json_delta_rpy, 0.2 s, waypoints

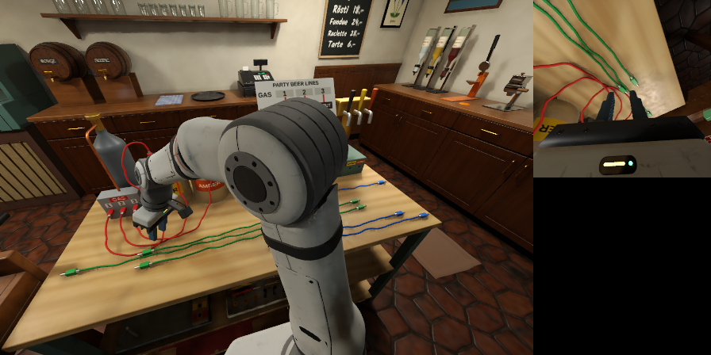R 428 356 935, 6 30 -95, -88 47 10, 27. Base. Camera 8 129 1396, 78 -20 -60, -24 -97 0

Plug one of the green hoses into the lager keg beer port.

{"arm": {"position": {"x": -0.5, "y": 70.6, "z": -1.7}, "rotation": {"roll": 3.5, "pitch": -2.3, "yaw": 9.6}}, "base": {"forward": 0.1, "left": 0.0, "turn_left": 0.0}}
